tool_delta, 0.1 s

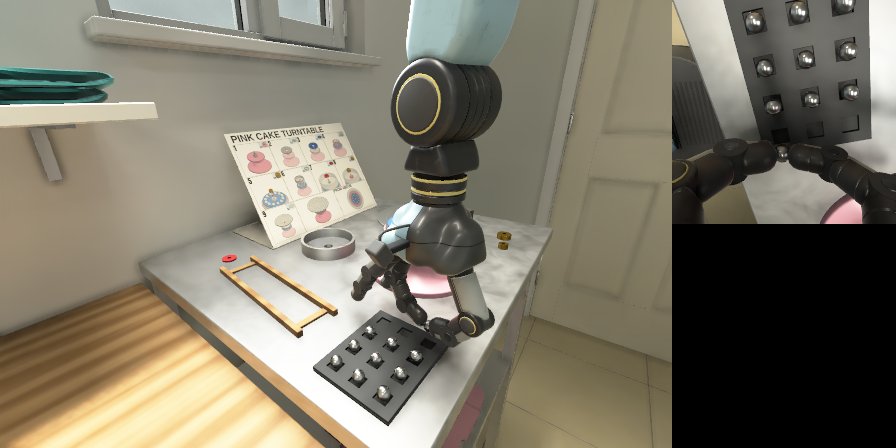R 110 279 338, 0 100 0, -55 0 83, 8, tips 0 -18 158, 30 113 166, 0 14 160, -30 112 167. Base. Camera 315, -2 35 93, 100 4 0

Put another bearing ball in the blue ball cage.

R500518458500500505492t500501499i500499501m500497499r500500500
